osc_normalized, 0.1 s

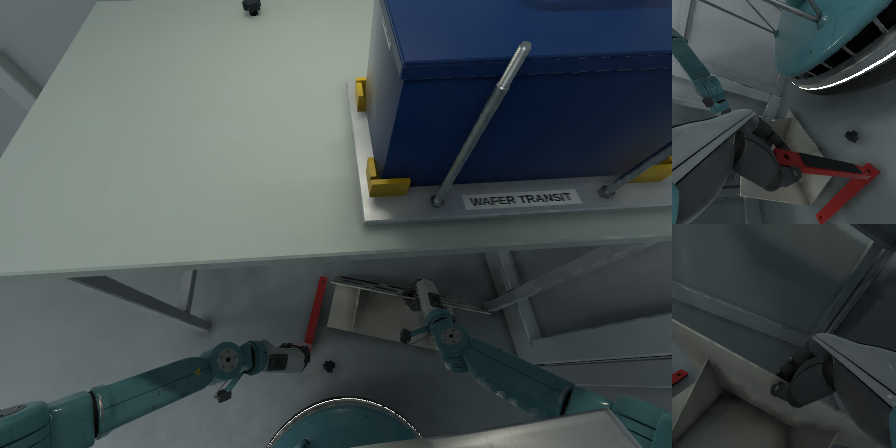R 450 -227 264, 25 24 -94, 92 -35 16, 0, tips 15 38 124, 20 50 125, 4 52 124. L 359 78 262, 37 -17 -91, 34 94 -4, 12, tips 16 -27 124, 16 -64 125, 7 -45 62. Base. Head -8 62. Camera 280 -9 1046, 47 -6 -88, -14 -99 0

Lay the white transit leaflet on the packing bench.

[-0.025, 0.008, -0.013, 0.000, 0.000, 0.000, 1.00, 0.000, 0.000, 0.000, 0.000, 0.000, 0.000, 0.000, 0.000, 0.000, 0.002, -0.001, -0.005, 0.000, 0.000, 0.000, 1.00, 0.000, 0.000, 0.000, 0.000, 0.000, 0.000, 0.000, 0.000, 0.000, 0.000, 0.000, 0.000, 0.000, 0.000]
